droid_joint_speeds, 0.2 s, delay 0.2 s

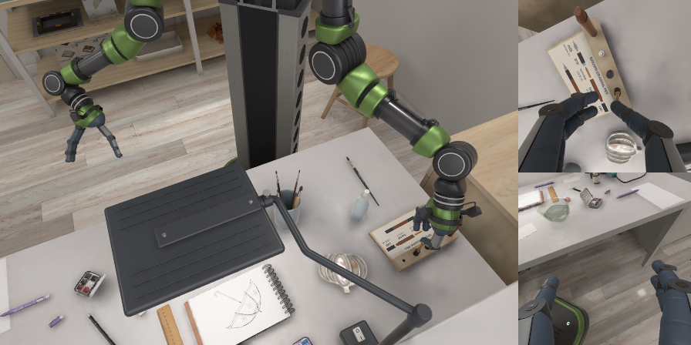R joints 58 1 65 43 -110 -14, 380 -369 94, 66 35 -67, 45 -89 -3, 126, tips 0 -75 146, 12 74 147, -12 74 147. L joints 64 2 80 27 -59 127, 295 587 104, -8 -4 -100, 93 36 -9, 17, tips 0 17 145, 12 -17 147, -12 -17 146. Torso joints 797. Base. Camera 829 384 922, -55 -25 -80, -38 93 -3

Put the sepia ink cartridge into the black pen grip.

[0.00, 0.00, 0.01, 0.00, 0.00, 0.01, 0.00, 0.000, 0.000, 0.000, 0.000, 0.000, 0.000, 0.000, 0.000, 0.000, 0.00, 0.00, -0.08, 0.02, 0.06, -0.04, 0.84, 0.000, 0.007, 0.002, 0.000, 0.000, 0.000, 0.000, 0.000, 0.000, -0.001, 0.000, 0.000, 0.00]
